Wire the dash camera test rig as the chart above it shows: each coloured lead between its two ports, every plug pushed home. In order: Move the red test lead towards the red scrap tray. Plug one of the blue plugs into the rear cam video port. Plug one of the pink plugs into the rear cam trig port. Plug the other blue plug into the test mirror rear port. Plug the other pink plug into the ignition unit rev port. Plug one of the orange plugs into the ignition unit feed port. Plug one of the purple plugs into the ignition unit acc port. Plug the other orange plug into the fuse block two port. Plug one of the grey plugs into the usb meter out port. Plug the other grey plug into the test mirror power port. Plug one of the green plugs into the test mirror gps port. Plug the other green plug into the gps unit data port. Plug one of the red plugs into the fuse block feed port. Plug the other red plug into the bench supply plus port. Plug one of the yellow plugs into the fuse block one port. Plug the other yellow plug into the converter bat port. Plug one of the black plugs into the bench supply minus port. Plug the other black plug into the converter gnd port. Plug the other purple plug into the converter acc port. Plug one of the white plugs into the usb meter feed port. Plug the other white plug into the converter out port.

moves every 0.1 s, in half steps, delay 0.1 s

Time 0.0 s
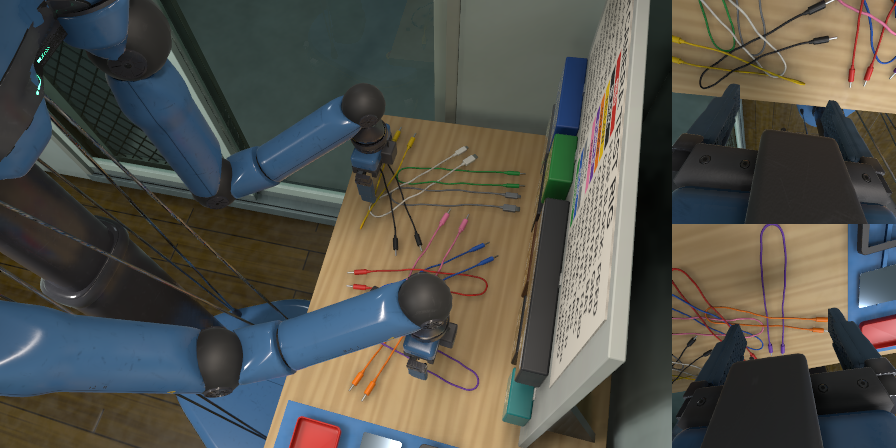C561 R500748317500600500464500407094e422698301 L481748407501600500464500407094e407715391

hold
B500504501
B500513504
B500524507
B500534510
B500543512
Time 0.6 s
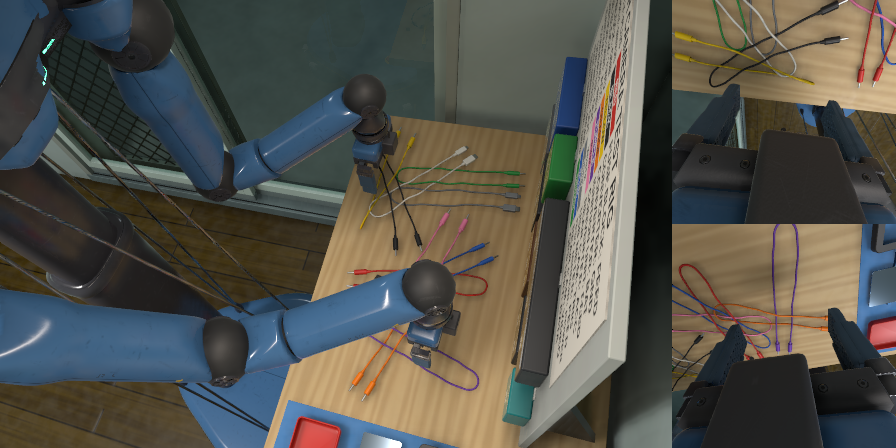C561 R504748327500600501466501406094e427698311 L483747416501600501466501406094e409715401

R503500510 B500547513
B500546513
B500541512
B500534510
B500524507
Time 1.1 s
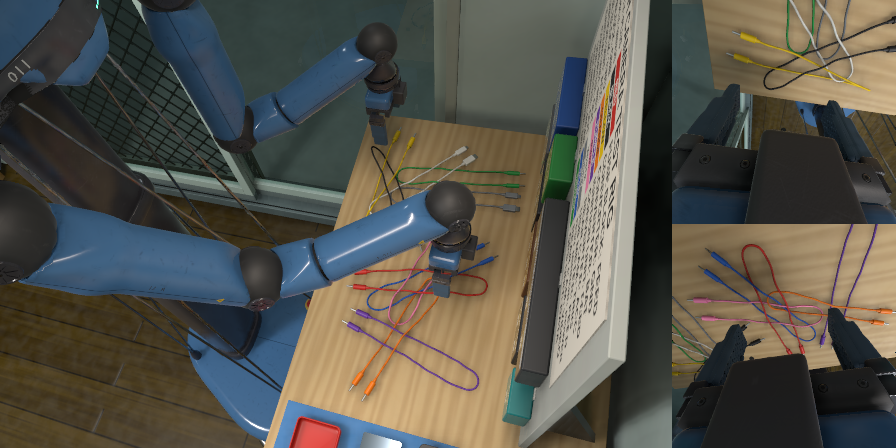C561 R514748358500600499470499404094e437698336 L489748446500600500471500404094e415715425

B500512504
hold
hold
hold
hold
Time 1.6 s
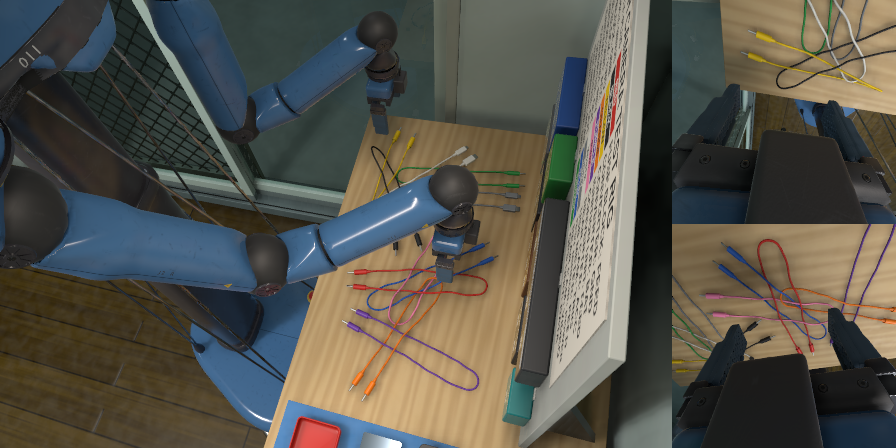C561 R514748360500600500471500404094e438698339 L489748448501600500471501404094e416715428

hold
R502502504499498498460 L499502503499500498460
R510520497498494492460 L495508489499494494460
R520542490497486486460 L489514470496486488460
R531566482494478476500 L489520443497476486500
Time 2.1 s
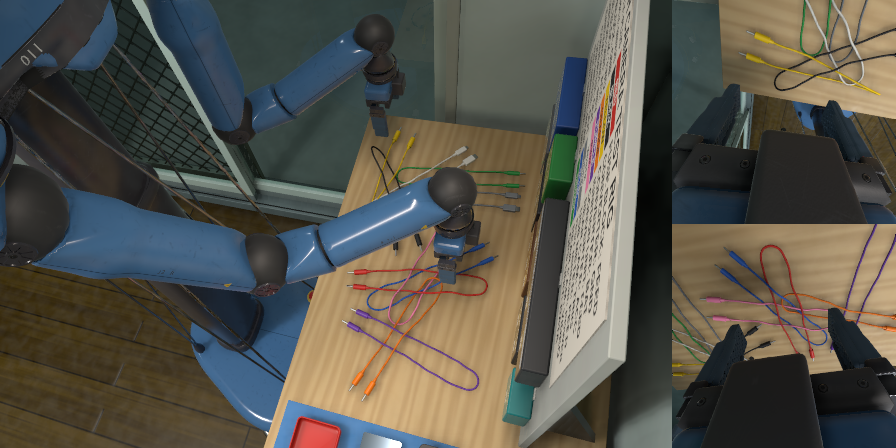C561 R517753360505600499476500403090e437699339 L488750446505600499476500403081e411715426

R541582479494472467460 L490524424498466488460
R541588483496472466460 L490524420498460488463
R538584487498474470460 L490520424499456485500
R528568492499482476469 L491516430499458485500
R515552494500490487500 L489514440501464484500
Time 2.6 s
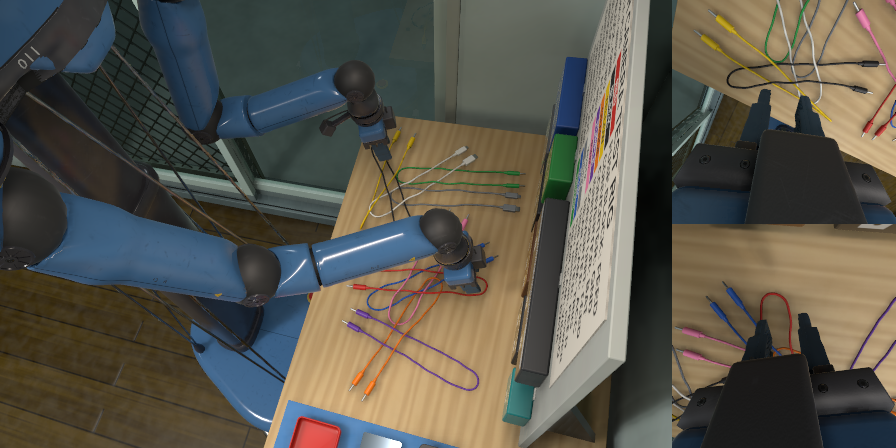C561 R527774356532595500499500400018e432702337 L485756425518598503513501401030e396712430

R505536497499494494500 L486514455502474479500
R502522499 L482512473505486475500
R498510501 L480510508504508478500
L481508537502528481500
L483508538501528484500
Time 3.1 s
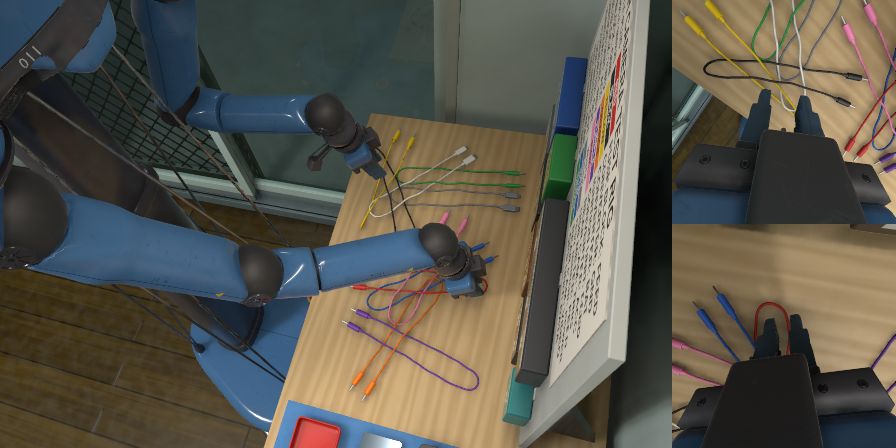C561 R527780355534594500502499400016e433702337 L481759423536593506516500401030e381707436

L487508523502520486500
L488510504503506487500
L490510489502496490500
L495508487500496491500
L495504491499496494500
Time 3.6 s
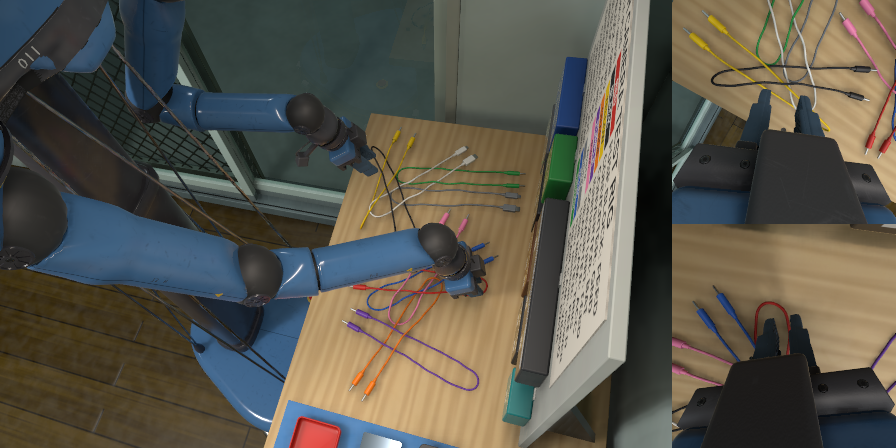C561 R527780355534594500502499400016e433702337 L478761424547588504509500400030e373702438

hold
L499500498
hold
hold
hold
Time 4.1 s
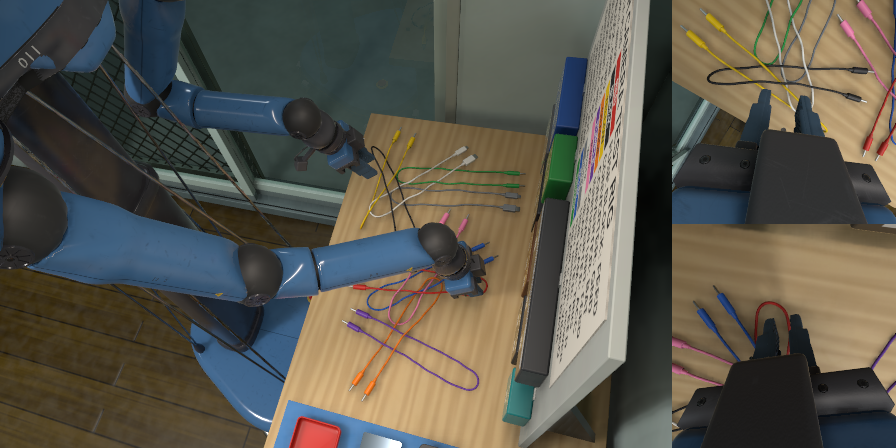C561 R527780355534594500502499400016e433702337 L477762423548588505511500401030e372702440

hold
R500504496502512499500
R498510492502522499500
R497520495500516500500
R498528496500508500500
R499528498
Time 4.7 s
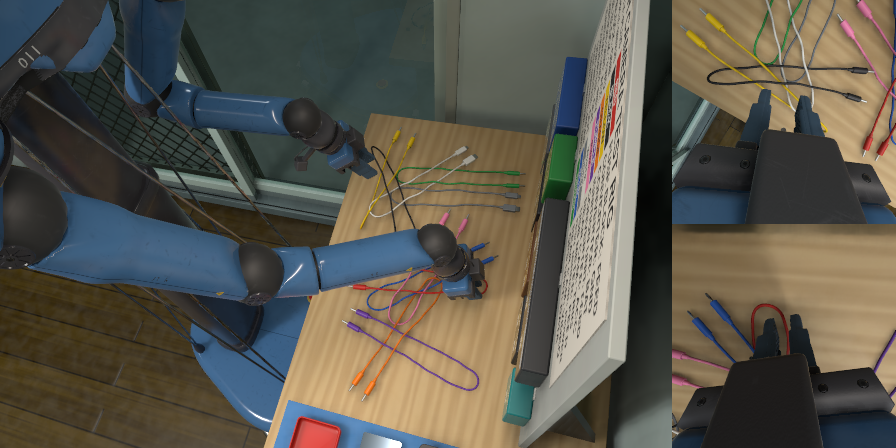C561 R527784354534594497491500400016e435701337 L477762423548588505511500401030e372702440

R499524498
R500518500
R500512500
hold
hold
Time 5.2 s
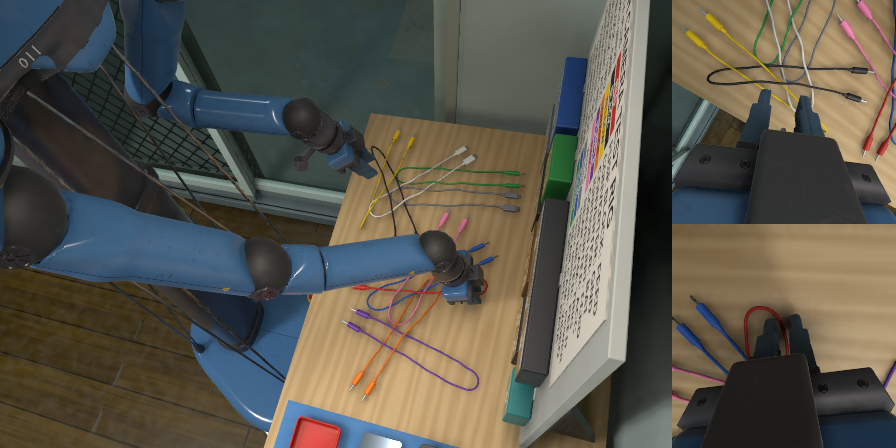C561 R527789354534594497490500401016e437699338 L477762423548588505511500401030e372702440

hold
R500500500500500500484
hold
hold
hold
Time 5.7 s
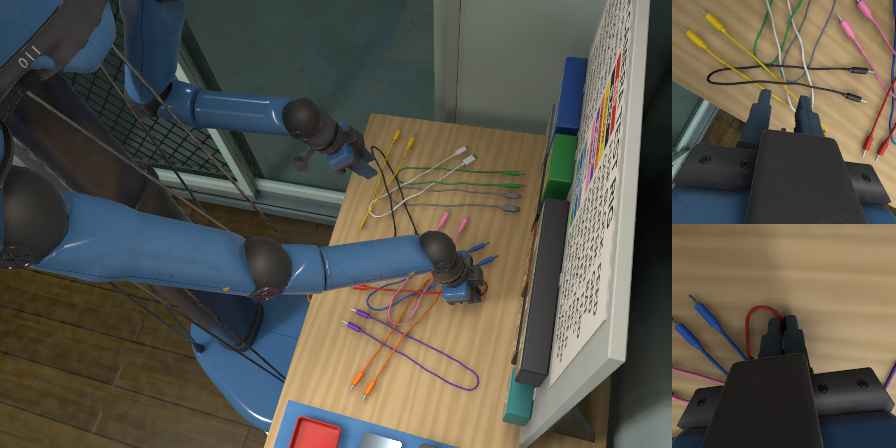C561 R527789354534594497490500401003e437699338 L477762423548588505511500401030e372702440

hold
hold
hold
hold
R499486503501498502500
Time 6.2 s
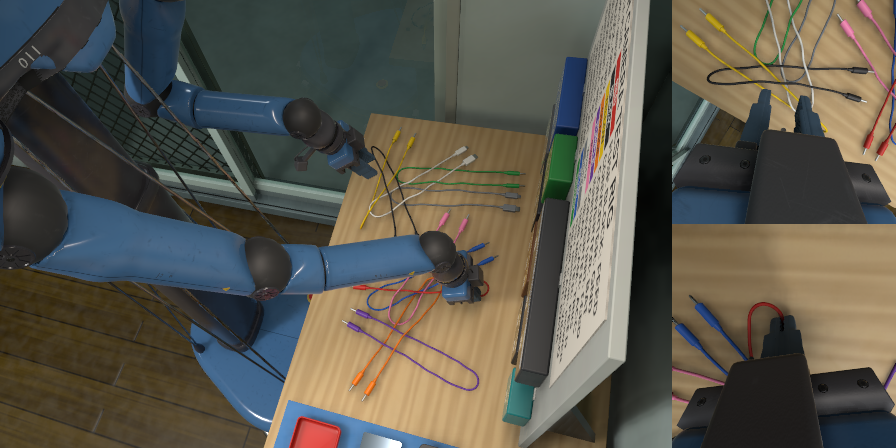C561 R527789354534594497490500401003e437699338 L477762423548588505511500401030e372702440

R497470504501496502500
R496450505499492503500
R495432507500488504500
R491416509500486504500
R489408510500484504500
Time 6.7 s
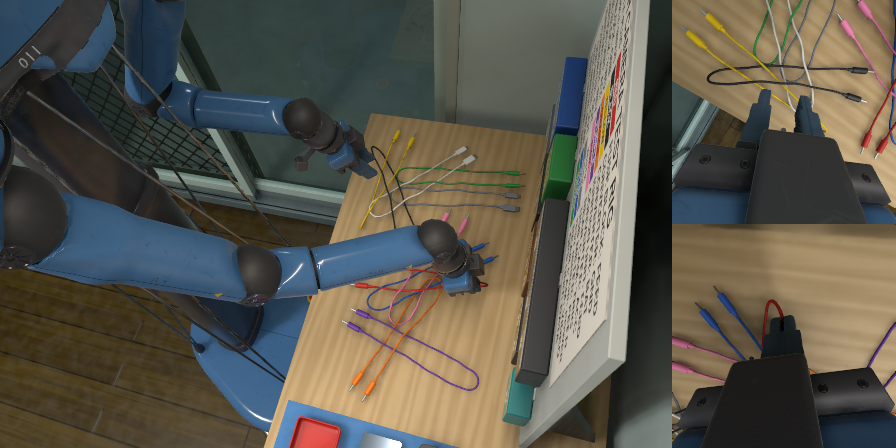C561 R526773356532595500499500400003e431703336 L477762423548588505511500401030e372702440

R485406510500484504500
R480404510499486503500
R478406509499488503500
R476406510498488501500
R476406510499488498500
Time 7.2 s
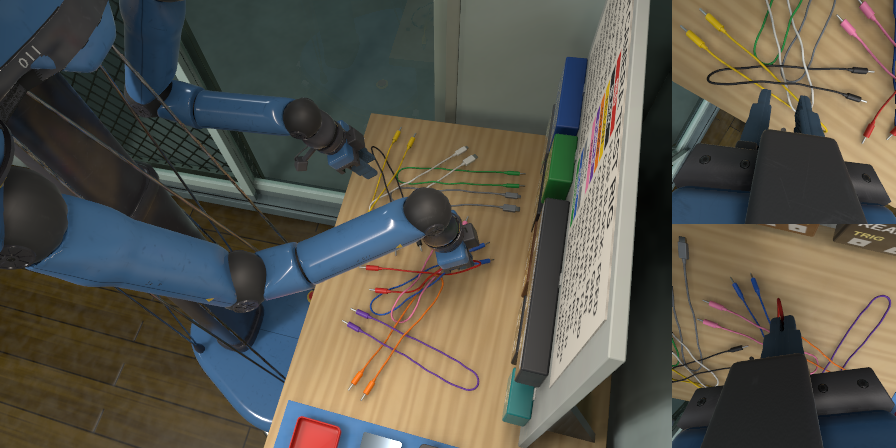C561 R520747358530595504512500401003e427705336 L477762423548588505511500401030e372702440

R474406511500490496500
R474404511503490489500
R475404513504488482500
R475406513505488475500
R476406515507490470500
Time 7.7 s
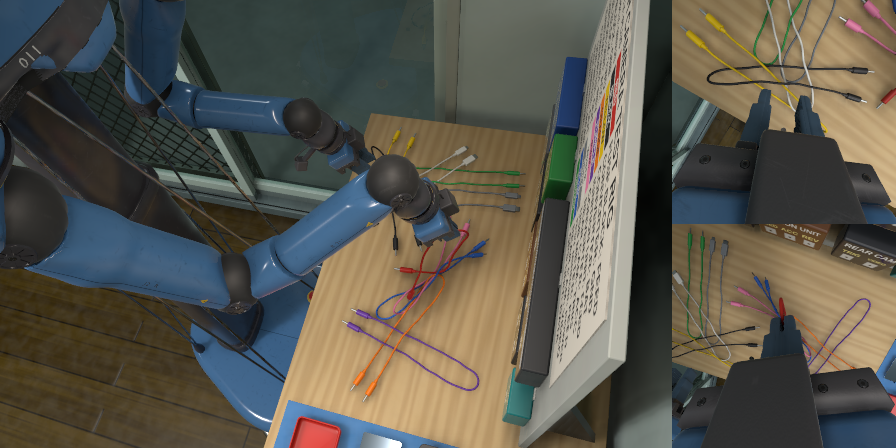C561 R513721362542590510523500403003e422707336 L477762423548588505511500401030e372702440

R476408515509490466500
R478412514510490468500
R480424510509490473500
R484440508506492477500
R488456508504496482500
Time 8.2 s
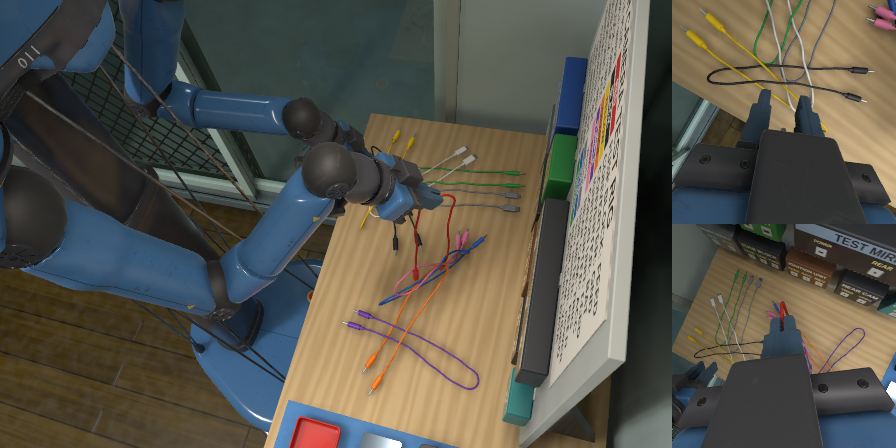C561 R507699365564574521531500405003e414710334 L477762423548588505511500401030e372702440

R492468506505498488500
R496482502503498494500
R498494501
hold
hold
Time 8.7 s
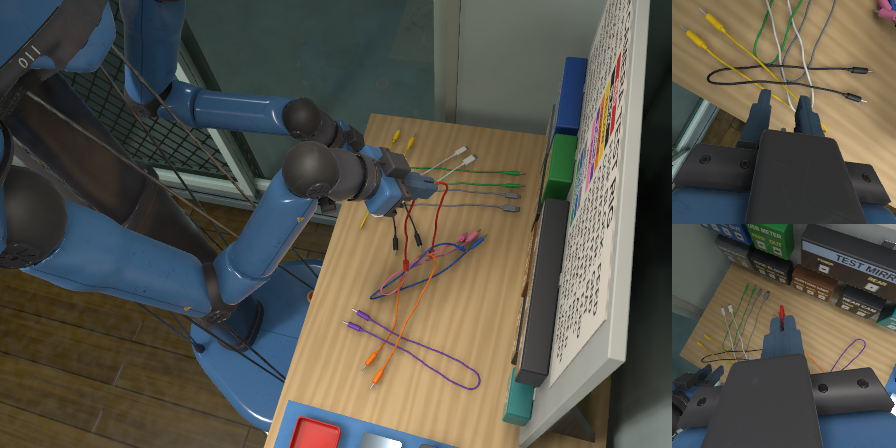C561 R506695366568570523532500405003e413711334 L477762423548588505511500401030e372702440

hold
hold
hold
hold
hold
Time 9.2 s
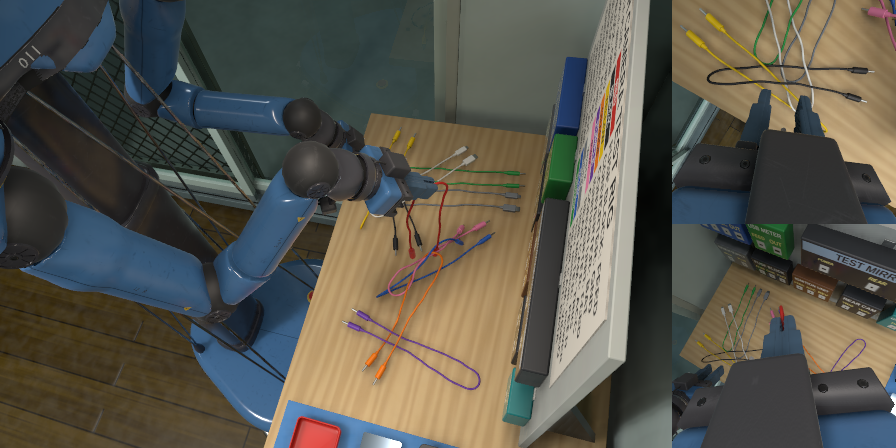C561 R506695366568570523532500405003e413711334 L477762423548588505511500401030e372702440

hold
hold
hold
hold
hold
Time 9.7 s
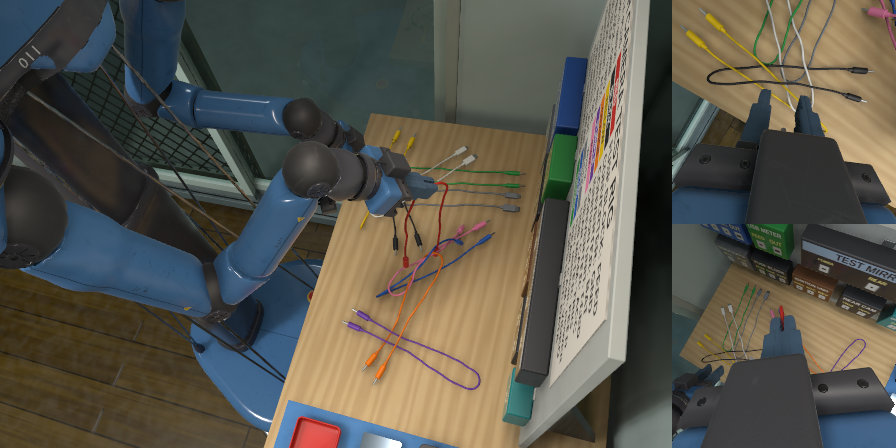C561 R506695366568570523532500405003e413711334 L477762423548588505511500401030e372702440

hold
hold
hold
hold
hold
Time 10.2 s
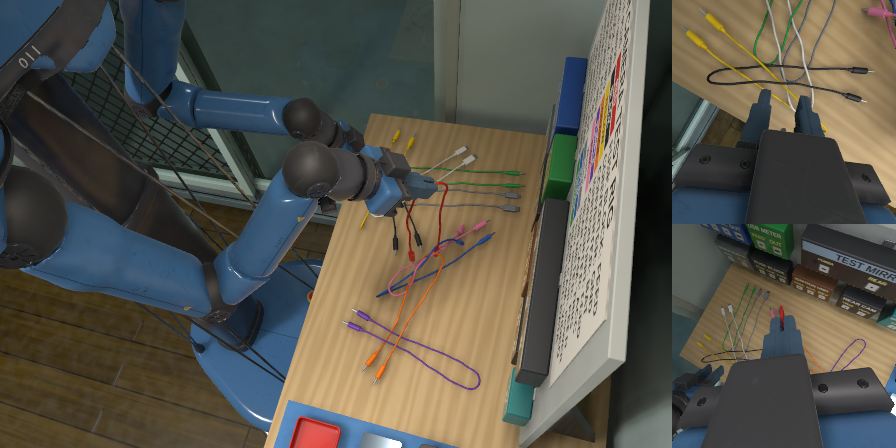C561 R506695366568570523532500405003e413711334 L477762423548588505511500401030e372702440

hold
hold
hold
hold
hold
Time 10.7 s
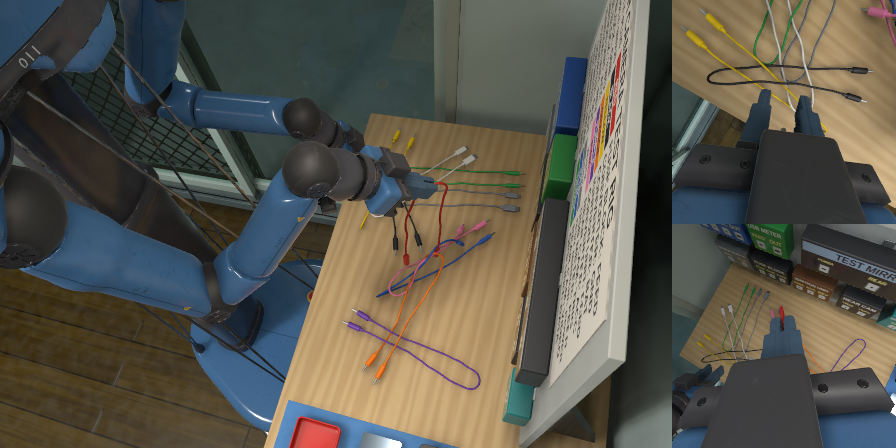C561 R506695366568570523532500405003e413711334 L477762423548588505511500401030e372702440

hold
hold
hold
hold
hold
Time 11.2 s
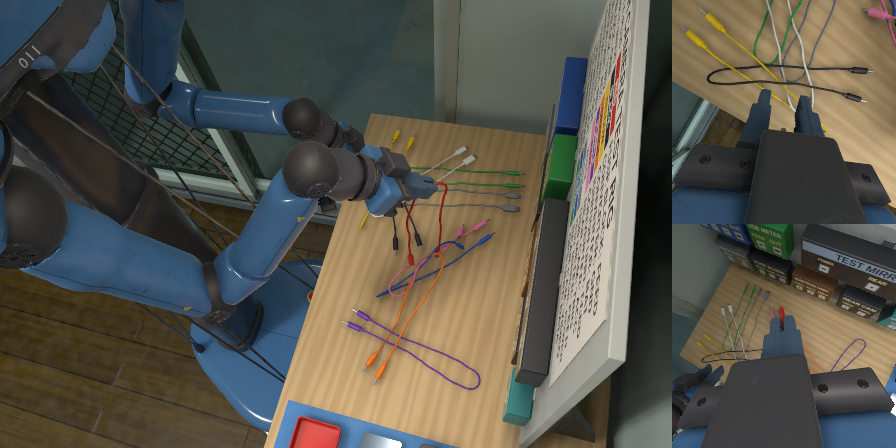C561 R506695366568570523532500405003e413711334 L477762423548588505511500401030e372702440

hold
hold
hold
hold
R504492521500494500500
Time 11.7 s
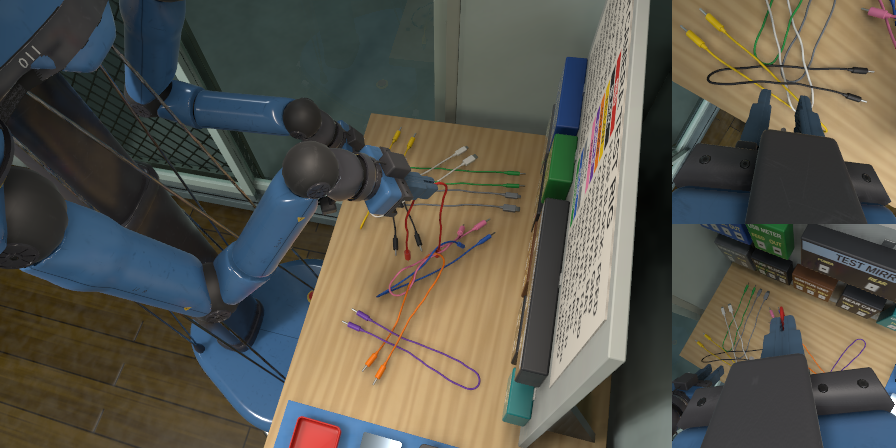C561 R506695366568570523532500405003e413711334 L477762423548588505511500401030e372702440

R506484546500486500500
R507478571500470500500
R507476584500456500500
R505478579500450500500
R500482565502452499500
